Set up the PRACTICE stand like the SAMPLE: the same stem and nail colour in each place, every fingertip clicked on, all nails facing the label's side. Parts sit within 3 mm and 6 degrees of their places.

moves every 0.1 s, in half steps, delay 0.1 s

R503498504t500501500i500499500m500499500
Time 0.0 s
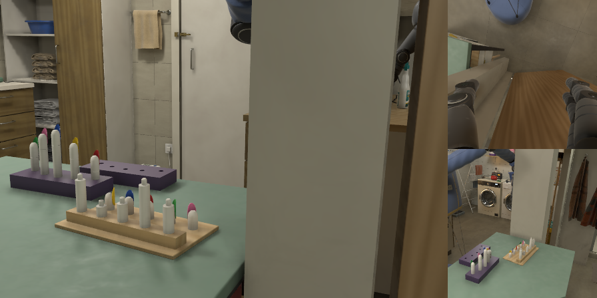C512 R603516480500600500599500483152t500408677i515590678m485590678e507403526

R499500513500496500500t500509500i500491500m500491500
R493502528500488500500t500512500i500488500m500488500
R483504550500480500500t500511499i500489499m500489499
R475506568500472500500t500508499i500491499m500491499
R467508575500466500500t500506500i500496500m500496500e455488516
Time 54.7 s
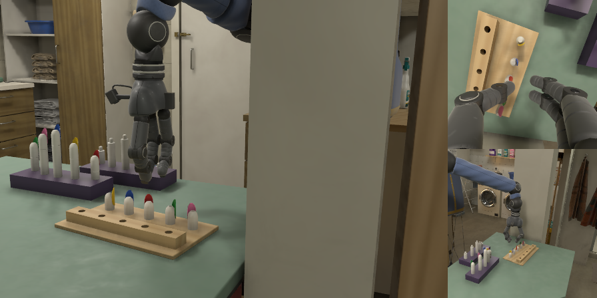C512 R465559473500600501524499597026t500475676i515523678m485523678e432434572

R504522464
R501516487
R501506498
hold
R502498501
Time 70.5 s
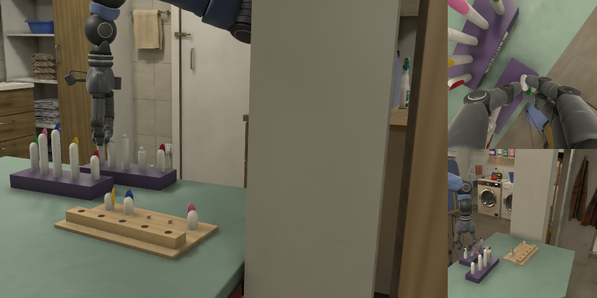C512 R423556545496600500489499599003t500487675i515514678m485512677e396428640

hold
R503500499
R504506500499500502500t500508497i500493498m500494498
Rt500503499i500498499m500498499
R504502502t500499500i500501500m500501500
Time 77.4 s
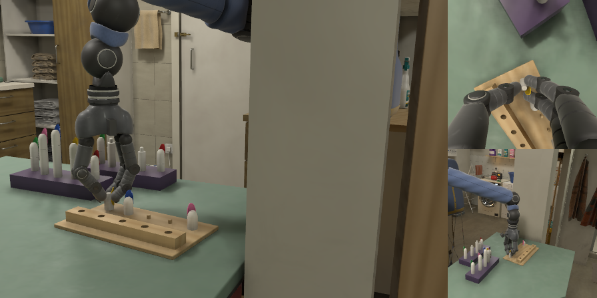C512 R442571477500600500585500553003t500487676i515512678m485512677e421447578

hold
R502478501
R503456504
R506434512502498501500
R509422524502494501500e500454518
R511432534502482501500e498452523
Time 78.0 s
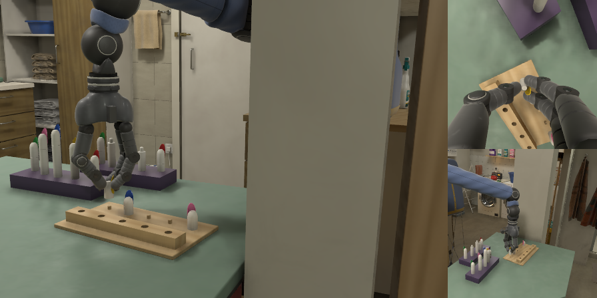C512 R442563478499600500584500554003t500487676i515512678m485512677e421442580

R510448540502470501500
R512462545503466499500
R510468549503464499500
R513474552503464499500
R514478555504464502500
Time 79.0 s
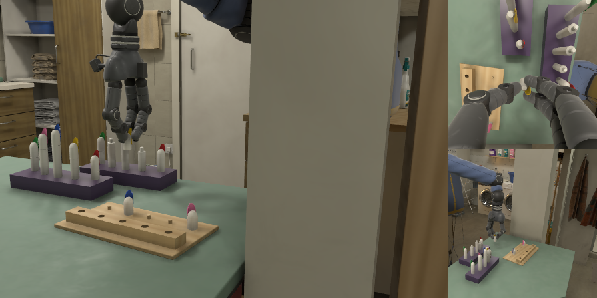C512 R447545504498600502541499591003t500487676i515512678m485512677e414423601

R515496558502464501500
R513496557502464501500
R514496560504464502500e489486532
R514498555504468502500e490488531
R512502545502472501500e489496528
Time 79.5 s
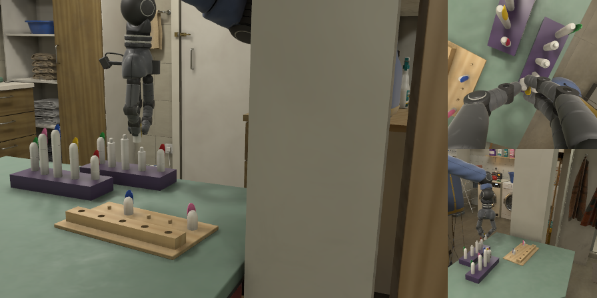C512 R451545520496600501507499600003t500487676i515512678m485512677e410418611

R508512530502482501500
R506516516502492501500
R505512504
R504502502501500498500
hold
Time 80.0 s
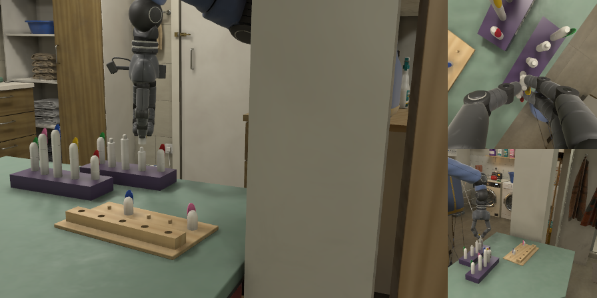C512 R452548529495600502489497599003t500487676i515512678m485512677e409419615

R502496501
hold
R502502501499498502500
R501508503
R501512503497500501500
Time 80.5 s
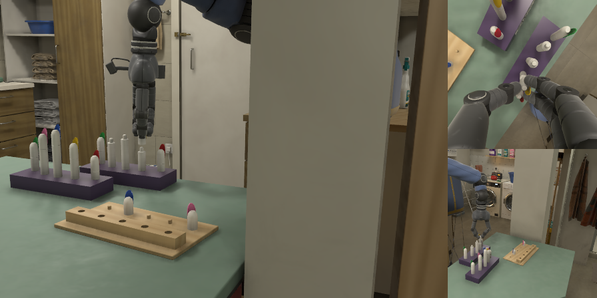C512 R452548529495600502488498599003t500487676i515512678m485512677e409419615

R502516501
R502518501
R502518501
R502522501
R502526501
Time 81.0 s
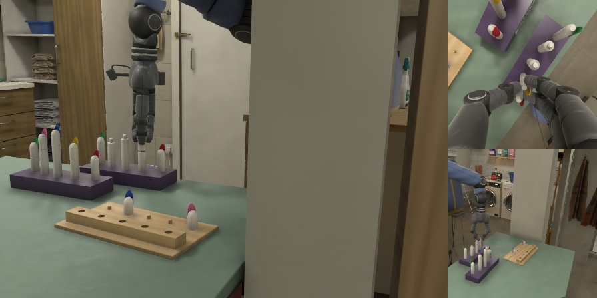C512 R452552529495600501488499599002t500487676i515512678m485512677e407421615

R502520501
R503516504
R503510504
R502500501
R504494502e502494501
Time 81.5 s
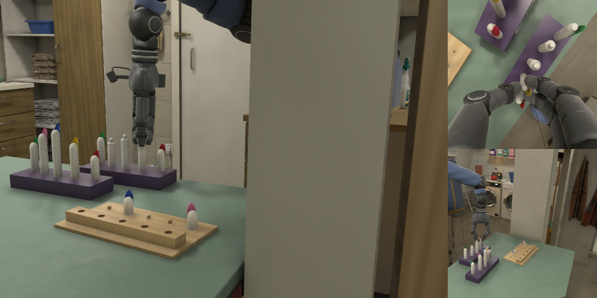C512 R452553529495600501488499599002t500488675i515512677m485512677e407422614

R503490504
R503490504
R504492502
hold
hold
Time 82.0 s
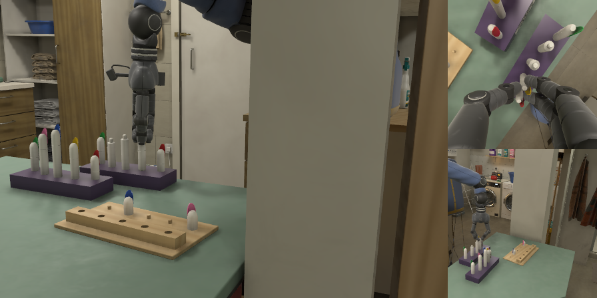C512 R452552529495600501488499599002t500487676i515513678m485512678e408421615

R503502499
R504506500501500503500t500512495i500490496m500491496
R504506500t500504499i500497499m500497499
Rt500499500i500501500m500501500
Rt500498500i500502500m500502500
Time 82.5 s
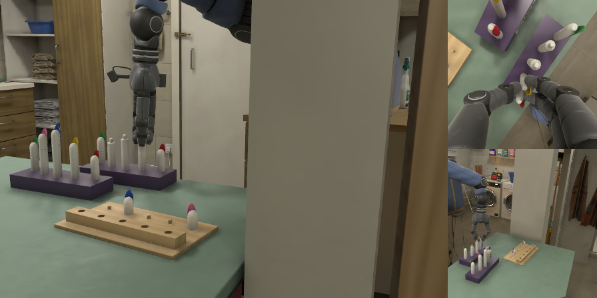C512 R452553529494600501488498599003t500487676i515513678m485512678e408421613

Rt500497500i500503500m500503500
Rt500496500i500504500m500504500
Rt500492500i500508500m500508500
Rt500494500i500509500m500509500
Rm500508501
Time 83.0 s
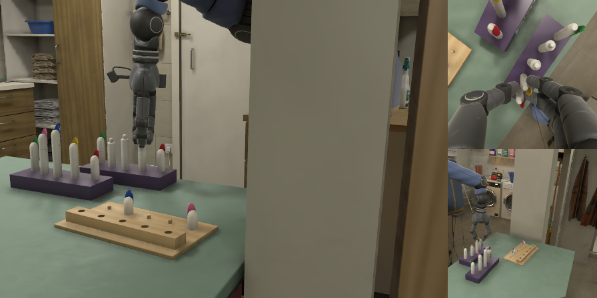C512 R452553529494600501488498599013t500482676i515518678m485517677e408421613

R502496501t500496501m500504501
R502482501
R504464500i500500501
R509454491t500499500i500499500m500499500
R516452476i500499500
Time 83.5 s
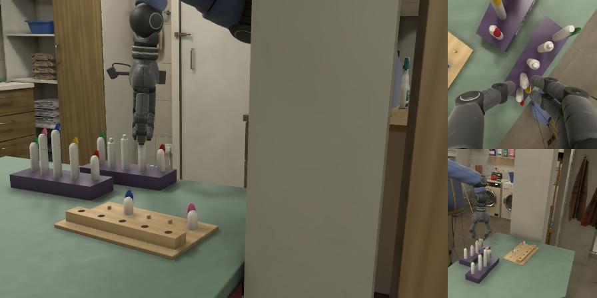C512 R452550529494600501488498599026t500475677i515524678m485524678e409419614

R527464448500502500500
R538482420501506498500e539494432
R544496410499506497500
R545498409498506499500
R544496410498506499500
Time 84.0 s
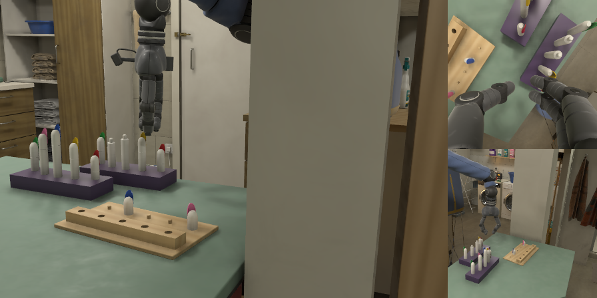C512 R459543513495600501491498600026t500475677i515524678m485523678e417416601

R544496412498506499500
R544498412496506498500e549514428
R544498410496506498500
R544500410499506497500
R544504410498506499500
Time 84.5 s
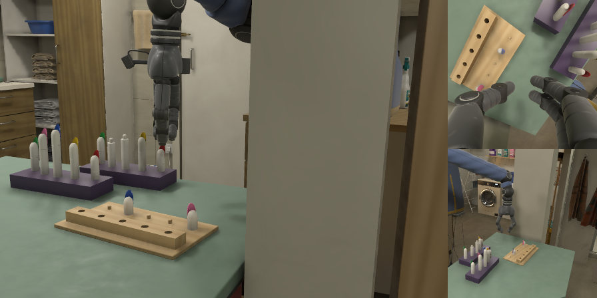C512 R471543487497600501497499600026t500475677i515524678m485523678e431419580

R544510410496506498500
R543518414496506498500
R540530419496506498500
R538544425
R526556444497504501500e547550447
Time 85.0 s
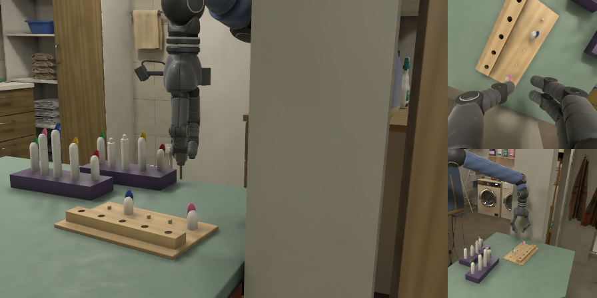C512 R483548463500600501503499600026t500475677i515524678m485523678e448428561

R517562464e530546464
R510552483
R504536495
R500516500
R502504501498500499500
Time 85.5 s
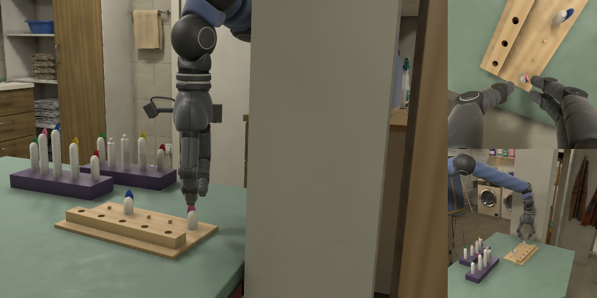C512 R487562453499600500505500600026t500475677i515524678m485523678e456438552

hold
hold
R502516501t500503500i500497500m500498500
R500534500t500504499i500498499m500497499
R500538500t500503500i500497500m500497500
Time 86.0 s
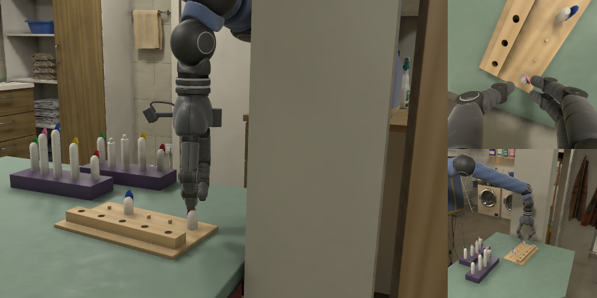C512 R487564453500600500505500600025t500475677i515523678m485523678e455440552

R502530501t500505500i500496500m500495500
R504516502
Rt500505500i500496500m500495500
Rt500505500i500496500m500495500
Rt500505500i500496500m500495500
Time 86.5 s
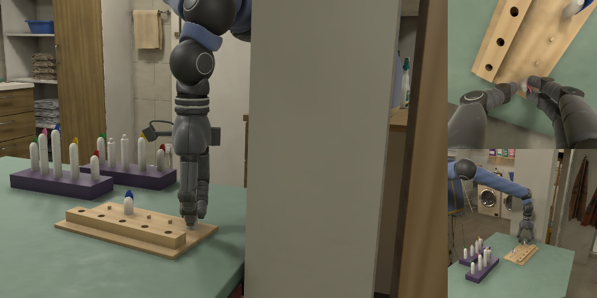C512 R487571453500600500505500600013t500482676i515518678m485517678e455444551

Rt500505500i500496500m500495500
Rt500502499i500499499m500498499
Rt500508496i500494497m500494497
Rt500514493i500489495m500489495
Rt500517492i500487495m500487495
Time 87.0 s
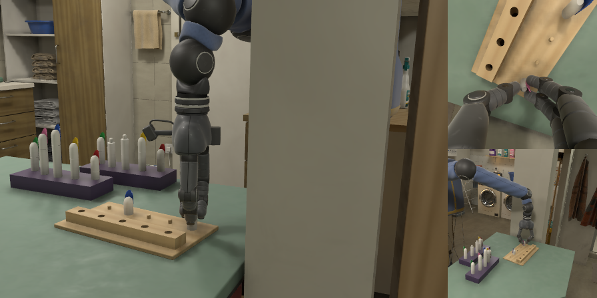C512 R487571453500600500505500600006t500486676i515516678m485513678e455444551

Rt500515493m500488495
R502494501t500515493
R502478501
R503456504
R498430510
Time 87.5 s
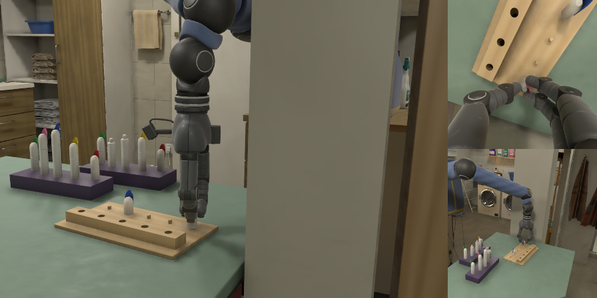C512 R487570453500600500505500600004t500487676i515515677m485512677e454443551

R491414518502502501500
R481408535502508501500
R471416553500516500500
R457430568501522498500e443458559
R451444576501526498500
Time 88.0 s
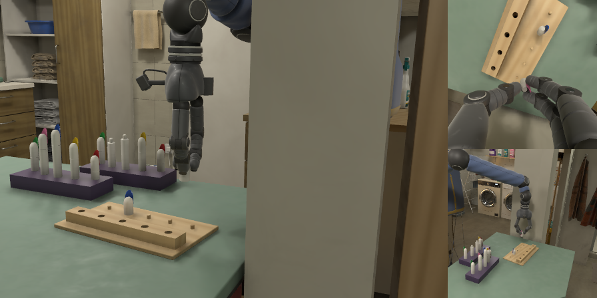C512 R482548461499600499511501599004t500487676i515515677m485512677e447429561

R450460583501526498500
R446470587503526499500
R444478591503524499500
R444484591503524499500e434496579
R442492590501526498500e437498581
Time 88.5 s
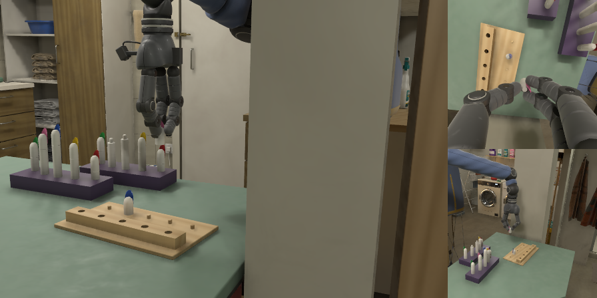C512 R468538481500600499533501594004t500487676i515515677m485512677e427423583

R442496590500526500500e447486584
R444496591502524501500e458476584
R444496591503524499500e458486584
R444496591501526498500
R442498590500526500500
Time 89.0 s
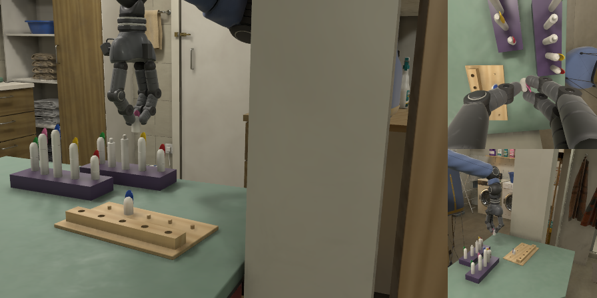C512 R450536508501600498556501583004t500487676i515515677m485512677e412418608

R442500590500524500500
R445504589503524499500e460518589
R451514581503522499500e467520579
R460526565500518500500e472526564
R478532538502512501500
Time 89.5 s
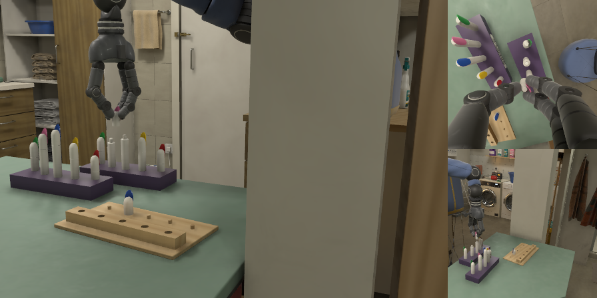C512 R434538533501600497574501567004t500487676i515515677m485512677e400423634

R493528514502504501500
R501516503
hold
hold
hold
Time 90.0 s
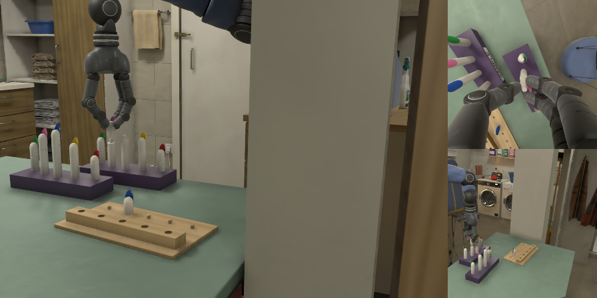C512 R430544538501600498577501563004t500487676i515515677m485512677e397426638

hold
R500504500501502498500
R498508499
R500512500501502498500
R502516501
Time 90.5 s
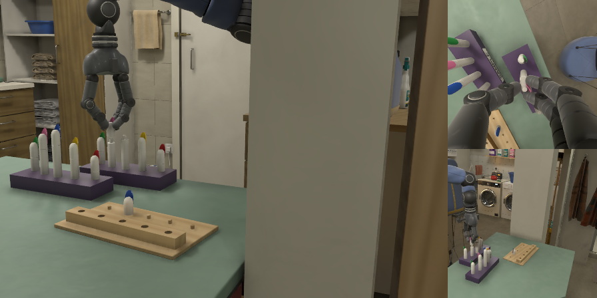C512 R430546538502600498578500563004t500487676i515515677m485512677e397427638

R504518500
R504518500
R502522501
R502524501
hold
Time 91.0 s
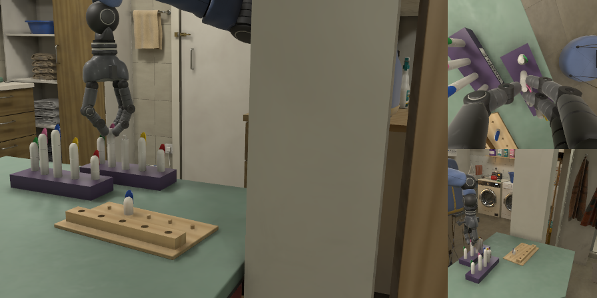C512 R430550538502600498578499562003t500488675i515515677m485511677e396430637

hold
R503508504
R503500504
R504494502
R504488502
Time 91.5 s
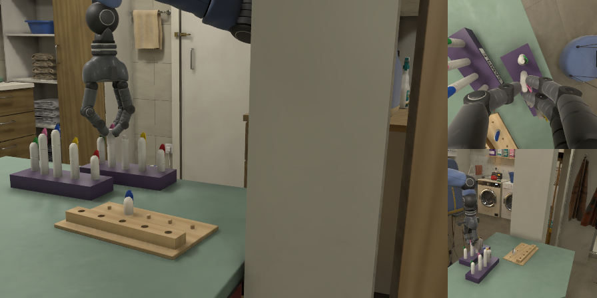C512 R430550538502600498578499562003t500488675i515515677m485512677e396430637

hold
hold
hold
hold
R503502499
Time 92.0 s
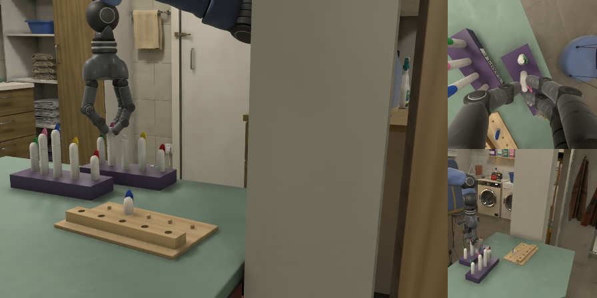C512 R430548538502600498578499562003t500488675i515515677m485512677e396430638

R503506499502500501500t500511495i500491497m500492497
R503504499t500504499i500497499m500497499
R503502499t500499500i500501500m500501500
Rt500498500i500502500m500502500e501500498
Rt500497500i500503500m500503500
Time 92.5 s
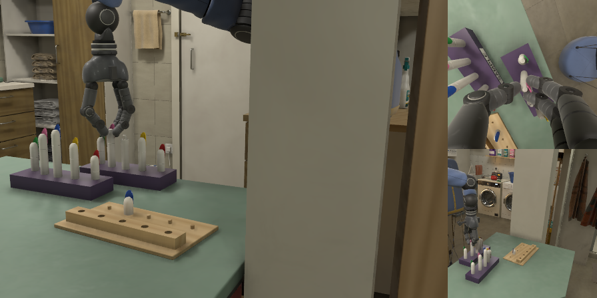C512 R430550537502600499578499562006t500486676i515516677m485513677e396430636

Rt500496500i500504500m500504500
Rt500492500i500506500m500508501
R504498502i500507500m500509501
Rt500496501i500503501m500505501
Ri500499501
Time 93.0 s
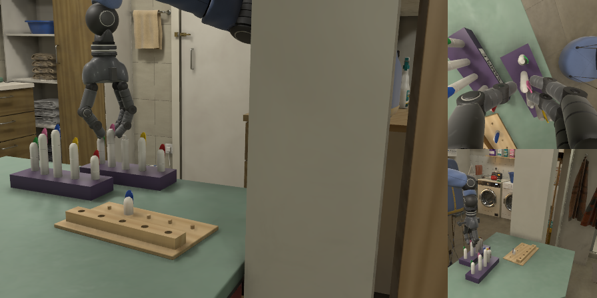C512 R430550538502600499578499562022t500478676i515523677m485521678e397429636

hold
R503486499t500498500i500501500m500502500
R503470499i500501500
R505450498t500498500
R508434493500498500500
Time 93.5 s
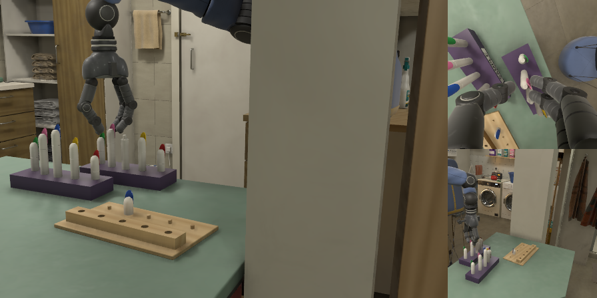C512 R430546537502600499578499562025t500476676i515523678m485523678e397428637

R514436469500494500500e520466476
R527450433502488501500
R535470408501482503500
R538490401501480503500
R538500401499480502500
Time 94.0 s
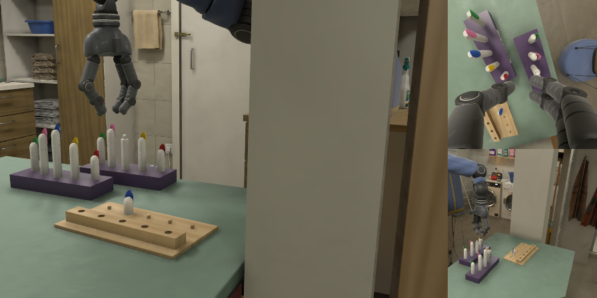C512 R436534521502600500571499570025t500475677i515523678m485524678e404420626

R540502402499480502500e546498402
R539508403499480502500e551500402
R539512403499482502500e551510407
R539524403499482502500e551520407
R535534408497480501500e551526411
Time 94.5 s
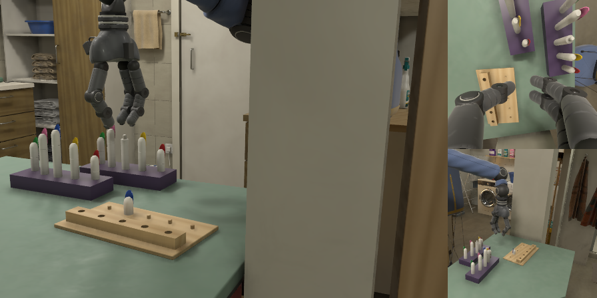C512 R446537494501600501557499582025t500475677i515523678m485524678e418419598

R532546413496480503500
R529562425496482503500
R524572440497486501500
R516578461
R509568480
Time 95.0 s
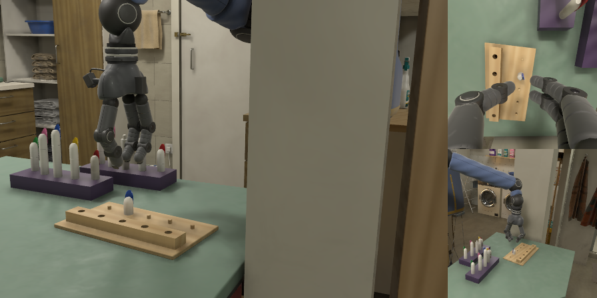C512 R453553473500600501543499590025t500475677i515523678m485524678e431428575

R505550494497500501500
R502526501
R501510503
R502498501
hold
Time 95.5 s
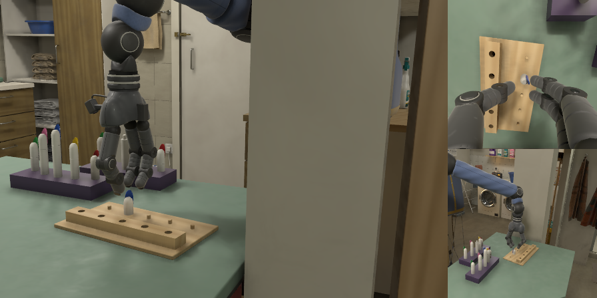C512 R454563471500600500543500590025t500475677i515523678m485524678e431436571

hold
R500516500t500502500i500498500m500499500
R499534502499500502500t500506498i500495499m500495499
R499536502t500505500i500495500m500495500
R502526501t500504500i500495500e503520488
R504512502t500503501i500496500m500496500e505512489
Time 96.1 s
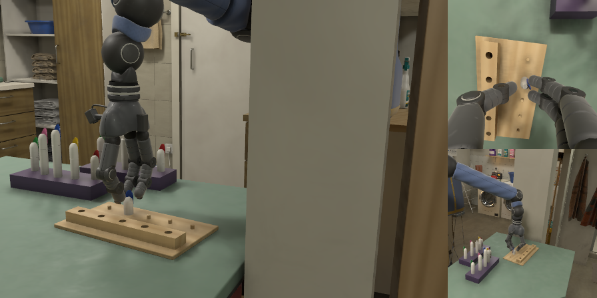C512 R453569471499600500543500590018t500480676i515519678m485520678e431440570

Rt500504500i500495500m500496500e503506495
Rt500504500i500495500m500495500
Rt500504500i500495500m500496500
Rt500499500i500499500m500495500
Rt500499500i500501500m500495500
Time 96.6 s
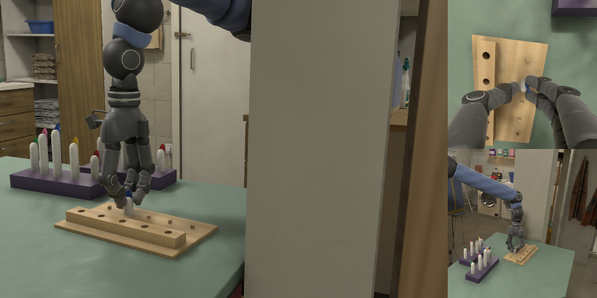C512 R453571471499600500543501590008t500484677i515514678m485515678e431440570

Rt500506498i500495498m500496499
Rt500512496i500491497m500494497
Rt500513495i500490496m500493496
Rt500512495i500490496m500491496
R502494501
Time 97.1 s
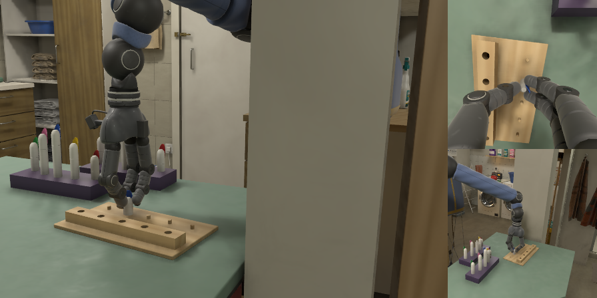C512 R453571471499600500543501590004t500486676i515512678m485513678e431440570

R502480501i500491497
R504460502
R503436508
R500418520
R496412538500506500500
